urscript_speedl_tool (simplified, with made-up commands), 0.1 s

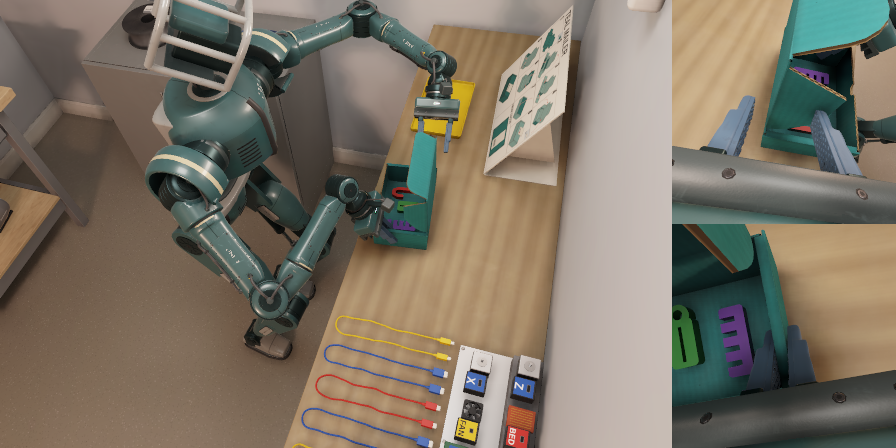R 36 1158 777, 54 83 -11, -21 1 -98, 9. L 152 1053 973, -16 59 -79, -98 1 20, 55. Base. Camera 1198, -7 81 58, 100 9 0

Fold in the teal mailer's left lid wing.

right: speedl(in_tool([0.000, 0.000, 0.000, 0.00, 0.00, 0.00]), a=5)
right: rq_move(255)
left: speedl(in_tool([0.040, -0.004, 0.057, -0.03, 0.20, -0.02]), a=5)
left: rq_move(152)
set_base([0.000, 0.000, 0.00])
